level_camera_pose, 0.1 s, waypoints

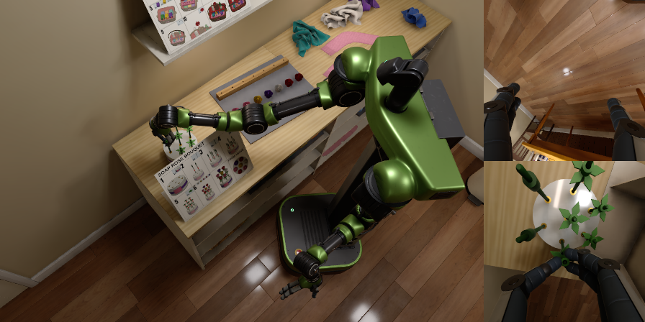R -328 1358 814, 5 100 -3, 87 -6 -48, 4, tips 0 -12 142, 12 9 145, -12 9 145. L 249 1563 190, -30 88 -37, 94 33 2, 126, tips 0 75 145, 12 -74 147, -12 -74 147. Base. Camera 2367, 1 88 47, 100 -1 0
R418839454505600497587494452004t500500500i500500500m500500500 L562891297470588463594533502126t500500500i500500500m500500500 B500500500

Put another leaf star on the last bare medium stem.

R418841454506600496587493452000t500514493i500487494m500487494 L562891298470588463594533502126
